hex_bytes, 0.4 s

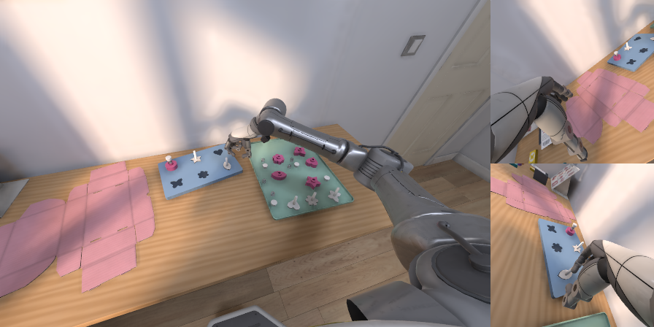R -26 495 546, -4 100 0, -97 -4 25, 13, tips 16 30 122, 18 72 124, 7 47 80, -11 43 71. L -566 272 105, 0 100 0, 26 0 -97, 104, tips 9 10 133, 25 -112 135, 7 -113 135, -11 -113 131. Base. Head -15 44. Camera 597, 0 70 71, 100 0 0

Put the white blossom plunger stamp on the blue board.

93F28D7B58187F080BDED8008008008008008008008008008008008008058027FD800800800000800800800800800800800800800800800800800800800800800
